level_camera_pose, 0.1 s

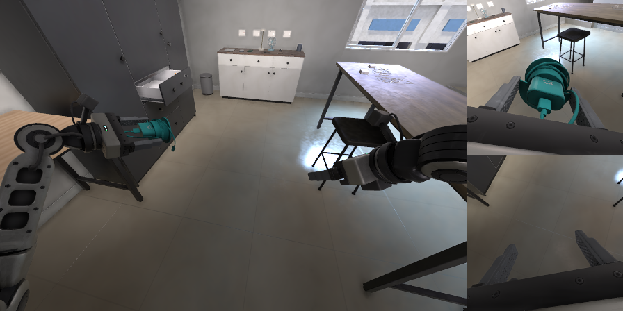R 243 303 278, -20 79 58, 94 0 33, 94. L -241 264 398, 65 35 68, 59 34 -73, 78. Base. Head 6 42. Camera 624, 0 67 74, 100 0 0
R561576320480579558594500533094 L440566350565535568559534427078 B500500500 E500500

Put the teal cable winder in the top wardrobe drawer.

L440566350565534568559534427068 B548501509
